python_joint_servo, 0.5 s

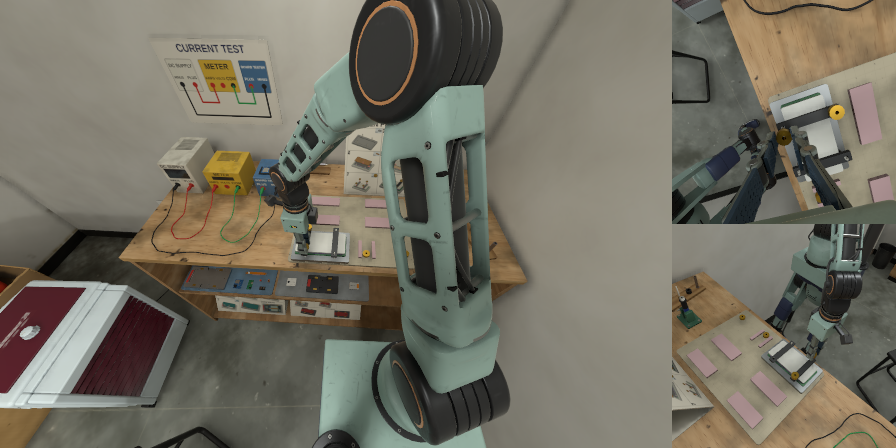R joints -19 30 20 115 -17 38 -35, 388 256 95, 1 0 -100, 100 -9 1, 24. Torso joints 359. Base. Camera -4 139 689, 63 3 -78, 4 -100 0
arm.servo_j([-0.332, 0.521, 0.353, 2.001, -0.293, 0.665, -0.607])
arm.gripper.move(0.024)
torso.move(0.359)
base.move(0.000, 0.000, 0.000)

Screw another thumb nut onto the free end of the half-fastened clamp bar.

arm.servo_j([-0.340, 0.538, 0.356, 1.998, -0.304, 0.652, -0.615])
arm.gripper.move(0.015)
